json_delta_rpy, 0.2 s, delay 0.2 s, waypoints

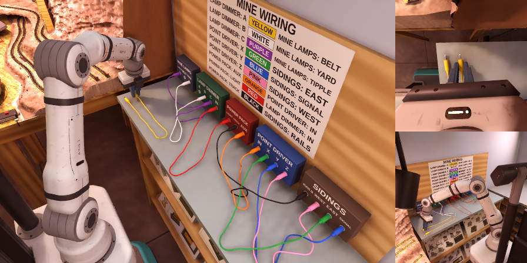R 420 431 28, -3 25 -97, 100 7 -1, 10. Camera 150 -527 727, 36 62 -69, 86 -52 -2

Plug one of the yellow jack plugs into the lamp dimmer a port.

{"arm": {"position": {"x": 12.1, "y": -21.6, "z": 56.6}, "rotation": {"roll": 0.0, "pitch": 0.0, "yaw": -10.4}, "grip": 0.00}}
